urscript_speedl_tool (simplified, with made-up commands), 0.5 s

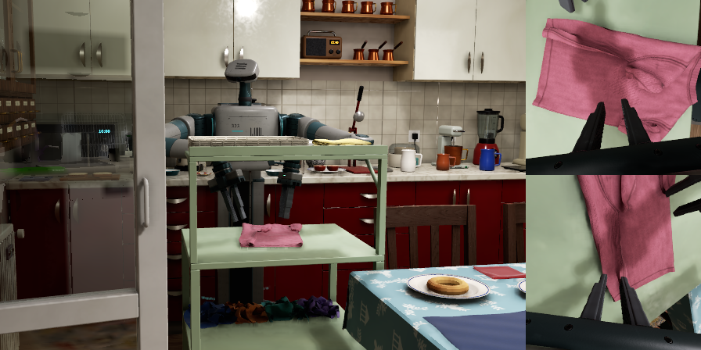R -86 413 2138, 34 93 -16, 85 -38 -36, 24. L 83 424 2247, -15 98 -14, -38 7 92, 31. Base. Camera 1301, 0 12 99, 100 -1 0

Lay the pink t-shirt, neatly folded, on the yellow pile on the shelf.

right: speedl(in_tool([0.047, -0.027, -0.021, -0.03, 0.20, 0.38]), a=5)
right: rq_move(207)
left: speedl(in_tool([-0.034, -0.072, -0.016, 0.14, 0.13, -0.65]), a=5)
left: rq_move(194)
set_base([0.000, 0.000, 0.000])
